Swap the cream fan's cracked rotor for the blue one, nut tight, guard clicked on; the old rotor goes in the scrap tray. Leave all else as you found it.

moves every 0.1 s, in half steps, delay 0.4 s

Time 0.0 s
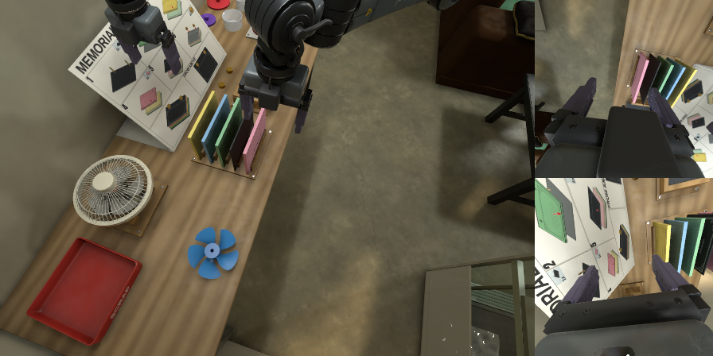C566 R437618374500600500595500469094e493570444 L504612329500600500405500531094e579570379

hold
B500500504
B499498515
B497496530
B496495544
B496494555
B496492563
B495492568
B495492570
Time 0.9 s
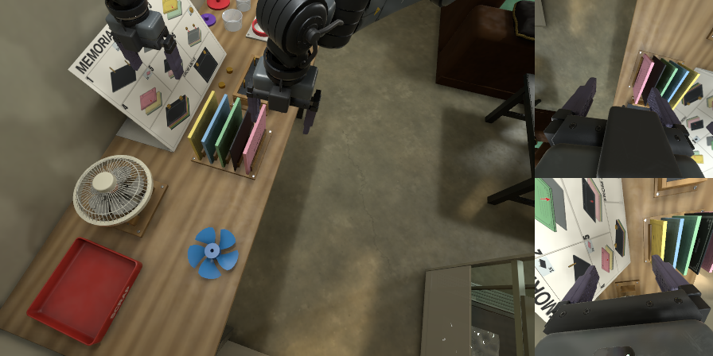C566 R441618365500600500598500479094e490570441 L513612328500600500402500521094e581570383

B495492568
B495492563
B496493555
B497495544
B498497531
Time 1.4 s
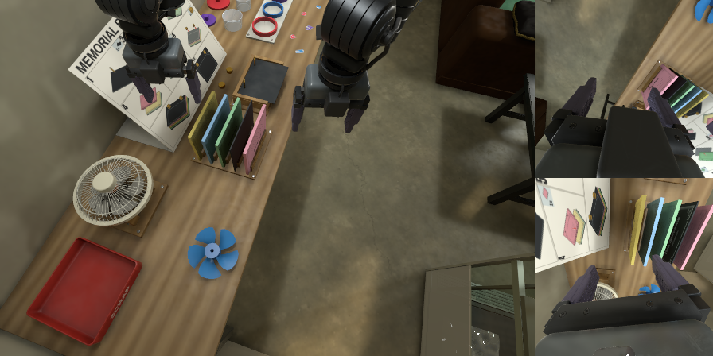C566 R453618345500600500600500503094e483570430 L532612326500600500400500497094e586570398

B499498516
hold
B500500501
B500500502
B499500504
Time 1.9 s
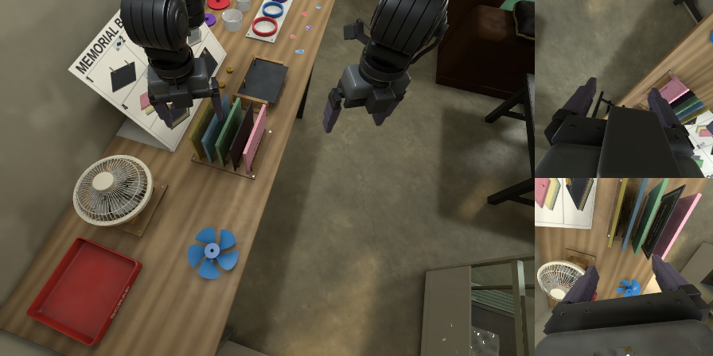C566 R463618335500600500598500518094e480570424 L544612328500600500402500482094e586570407

B499499506
B500499508
B500499509
B499499510
B499499511
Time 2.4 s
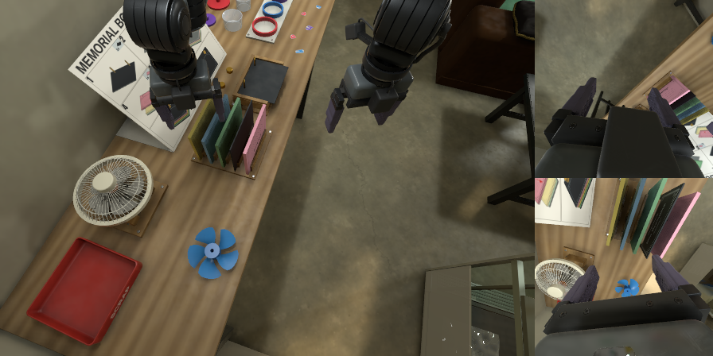C566 R464618334500600500598500519094e480570423 L545612328500600500402500481094e586570408

B499499512
B499498513
B499498514
B499498515
B498498516
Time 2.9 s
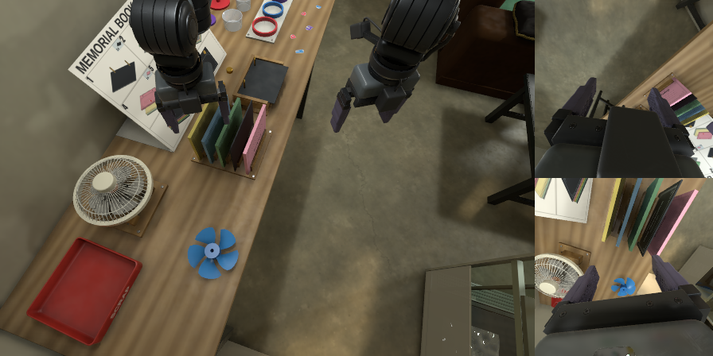C566 R467618332500600500597500523094e479570421 L548612329500600500403500477094e586570410

B498498516
B499498517
B499498517
B499498517
B499498517
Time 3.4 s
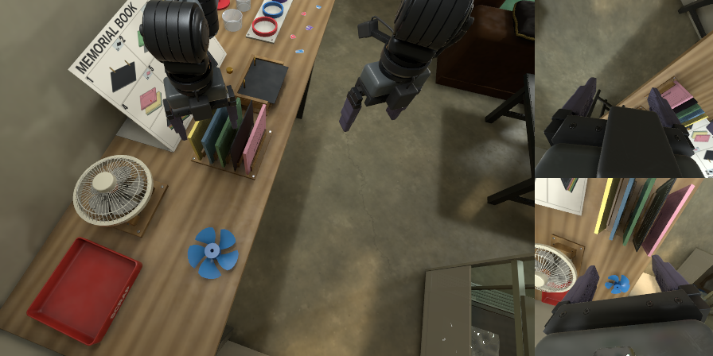C566 R472618328500600500596500529094e478570418 L553612330500600500404500471094e586570414

B499498517
B498499517
B498499517
B499498516
B499498515
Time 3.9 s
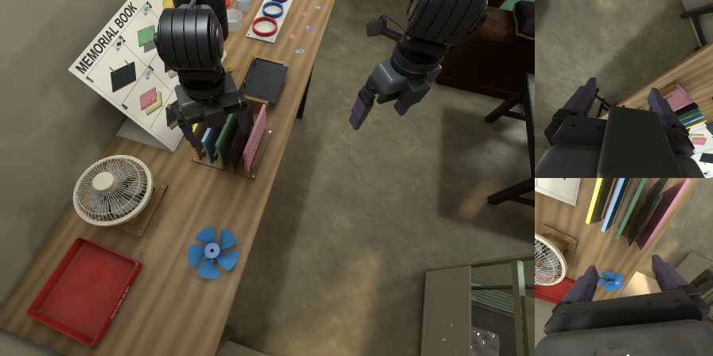C566 R477618325500600500594500535094e478570415 L558612332500600500406500465094e585570418

B499498514
B499498514
B499499513
B499499512
B499499511
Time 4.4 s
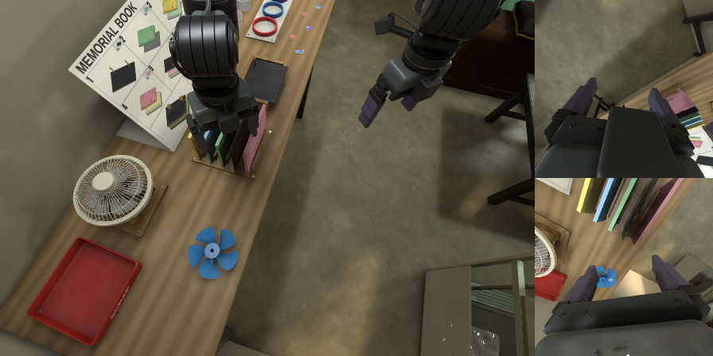C566 R482618322500600500591500541094e478570412 L563612334500600500409500459094e585570421

B499499510
B499499508
B500499507
B500499505
B500499504
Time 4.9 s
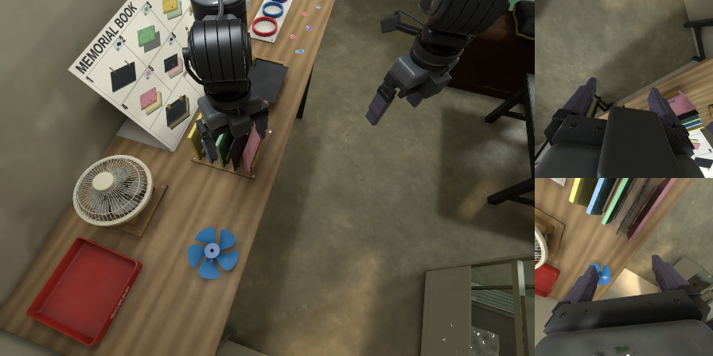C566 R486618320500600500589500545094e477570410 L566612336500600500411500455094e584570424

hold
hold
hold
hold
hold
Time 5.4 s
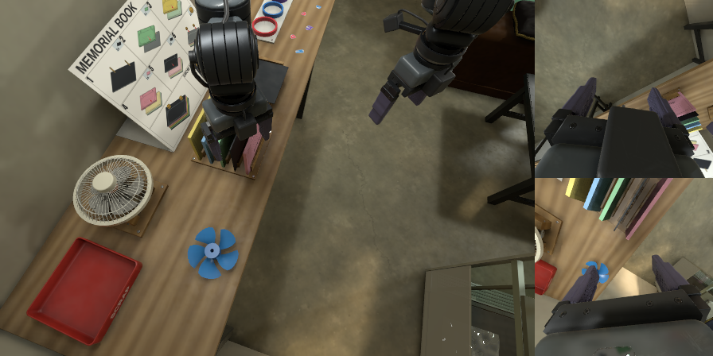C566 R488618319500600500589500546094e477570409 L567612337500600500411500454094e584570425

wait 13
B500500503
B502500514
B504500531
B506501546
B507501557
B508501564
B508501565
B507501562
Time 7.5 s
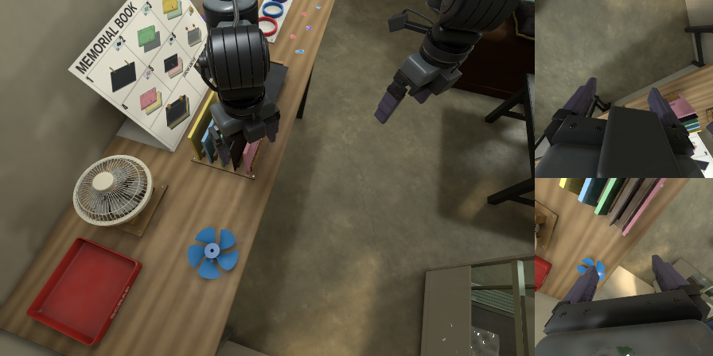C566 R498618315500600500584500554094e480570403 L576612339500600500416500446094e585570428

B506501553
B505501541
B503501525
B501500510
hold
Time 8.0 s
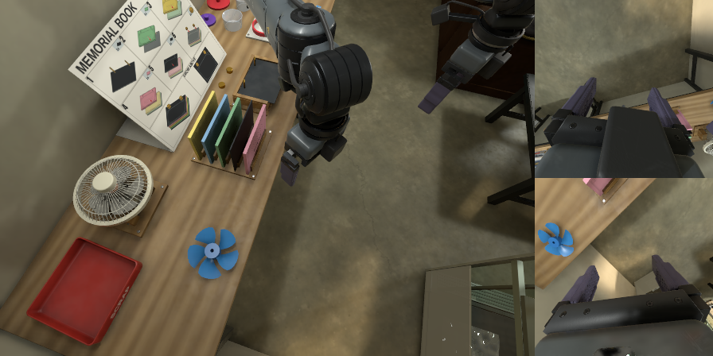C566 R526618307500600500571500571094e490570389 L596612348500600500429500429094e585570438

hold
hold
hold
hold
R500500500500544500500
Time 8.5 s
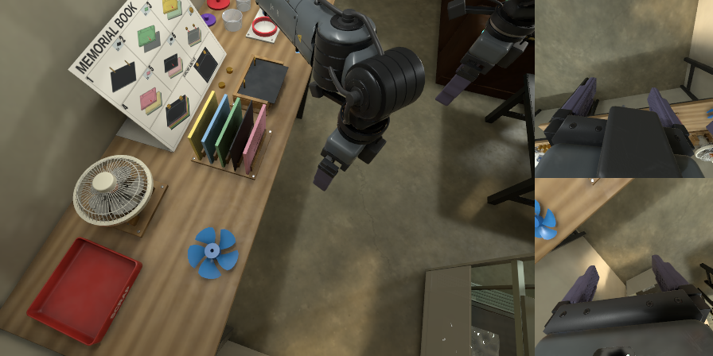C566 R534618307500600500566500575094e492570386 L602612352500600500434500425094e585570440

R500500500500588500500
R500500500500602500500
R500500500500604500500
R500500500500602500500
R500500500500602500500
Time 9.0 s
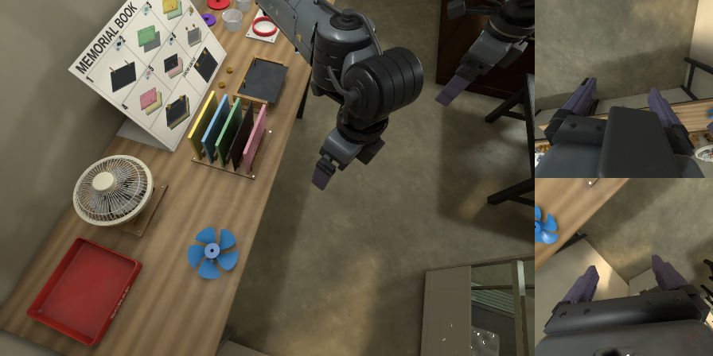C566 R534618307500600500582500558094e490570385 L602612352500600500434500425094e585570440

R500500500500604500500
R500500500500602500500
R500500500500602500500
R497500499500596500500
R486500496500564500500
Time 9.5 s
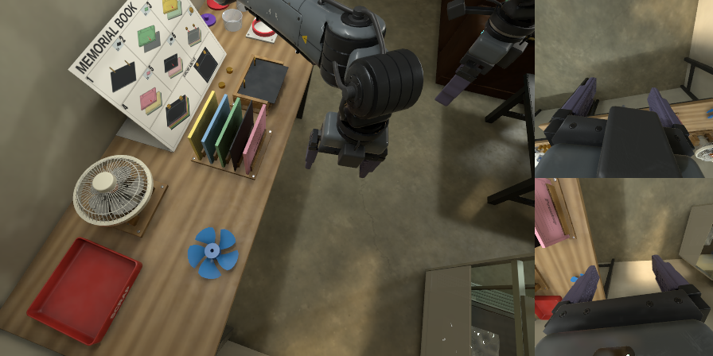C566 R534618307500600500592500462094e483570379 L602612352500600500434500425094e585570440

R471498494500530500500
R454498492500518500500
R440498489500520500500
R426496485500526500500
R415494485500532500500
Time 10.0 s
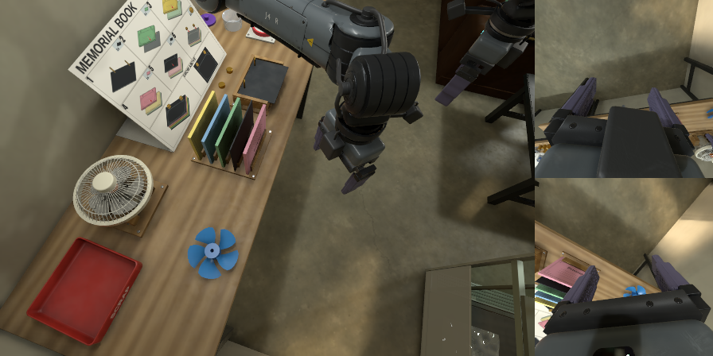C566 R532618306500600500538500407094e480570375 L602612352500600500434500425094e585570440

R410494486500534500500
R410494488500534500500
R411492490501532502500
R411492490499532503500
R412492492498534501500
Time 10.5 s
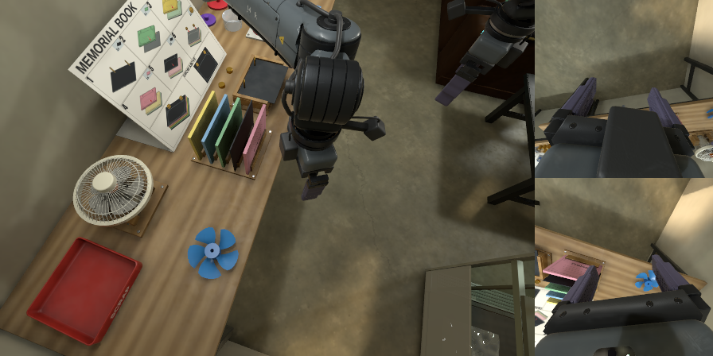C566 R512617303500600500513500401094e480569382 L602612352500600500434500425094e585570440

R413490493500534500500
R411490494501534502500
R410490497501534502500
R411488499501534502500
R412488501500534500500
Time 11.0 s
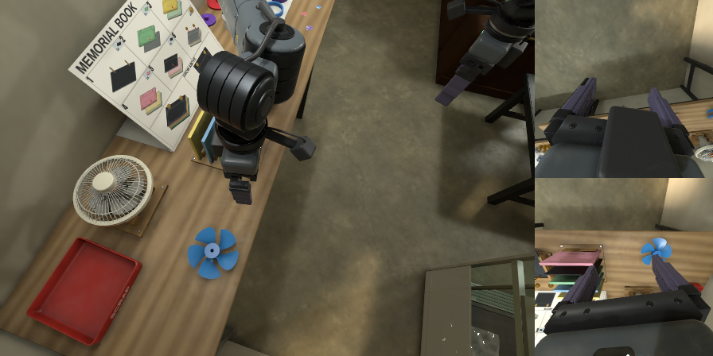C566 R487614301501600500481500402094e481569385 L602612352500600500434500425094e585570440

R411486499498534501500
R415486501501532502500
R413486502501532502500
R411484506501534502500
R414484507500534500500
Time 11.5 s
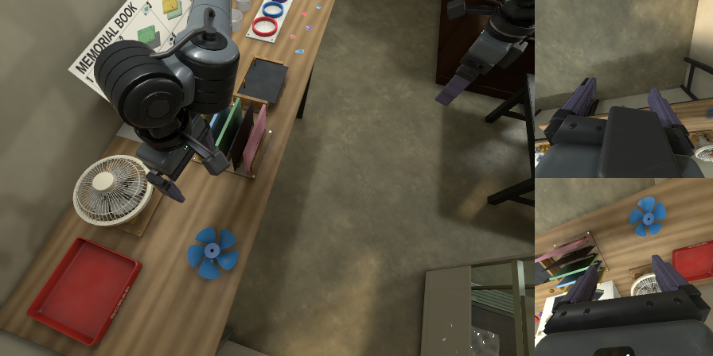C566 R462611301501600500450500414094e478569381 L602612352500600500434500425094e585570440

R414484507498534501500
R414484507499534503500e481494476
R416484510501532502500e479494475
R427484510500528500500e477492476
R440486508500524500500e480492482
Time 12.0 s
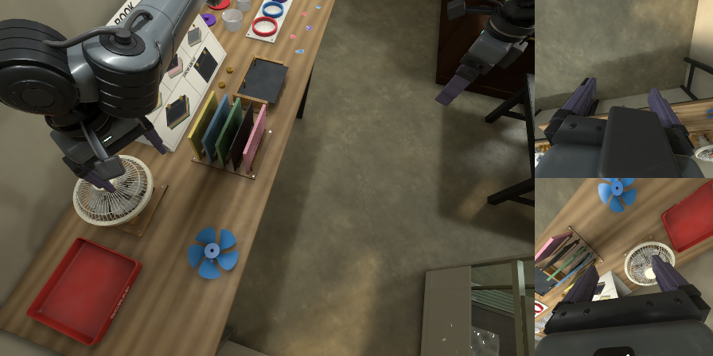C566 R438607302501600500425500434094e472567375 L602612352500600500434500425094e585570440

R452490505501518502500e484494484
R465494504501514502500e488496488
R481496504
hold
hold
